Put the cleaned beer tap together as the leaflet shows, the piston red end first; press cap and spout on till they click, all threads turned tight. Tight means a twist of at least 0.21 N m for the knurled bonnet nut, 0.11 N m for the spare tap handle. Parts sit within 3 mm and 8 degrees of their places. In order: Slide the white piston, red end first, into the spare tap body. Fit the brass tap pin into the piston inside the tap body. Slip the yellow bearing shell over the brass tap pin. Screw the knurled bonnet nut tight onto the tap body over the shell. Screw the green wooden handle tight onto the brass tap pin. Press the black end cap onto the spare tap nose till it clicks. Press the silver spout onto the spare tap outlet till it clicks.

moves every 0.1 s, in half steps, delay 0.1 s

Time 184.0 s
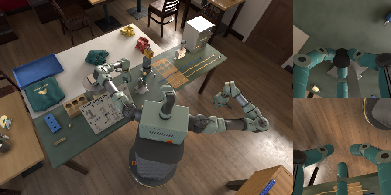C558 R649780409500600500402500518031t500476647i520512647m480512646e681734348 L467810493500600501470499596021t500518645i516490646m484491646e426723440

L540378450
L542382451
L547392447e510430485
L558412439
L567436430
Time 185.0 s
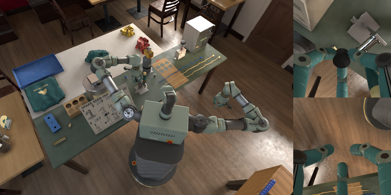C558 R649780409500600500402500518031t500476647i520512647m480512646e681734348 L492778467500600500470500595021t500518645i516490646m484491646e431701436

L507498489
hold
L498498498
hold
hold
B501497504
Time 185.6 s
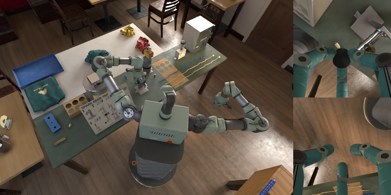C558 R649780409500600500402500518031t500476647i520512647m480512646e681734348 L494778465500600500470500595021t500518645i516490646m484491646e432701437

B502491510
B503484519
B505477527
B507471534
B508465541
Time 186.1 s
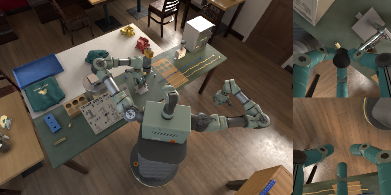C558 R651780415500600500401500513031t500476647i520512647m480512646e687734356 L493778464500600500466500594021t500518645i516490646m484491646e433701432

B509460548
B511455555
B513450560
B514446565
B515442570
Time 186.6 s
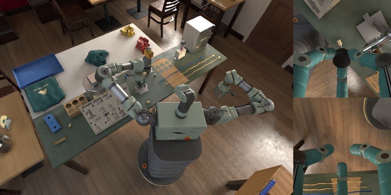C558 R661780440500600500400500493031t500476647i520512647m480512646e709734394 L496778456500600500447500585021t500518645i517490646m484491646e445701410

B516439574
B517436577
B518434579
B518433581
B519432582
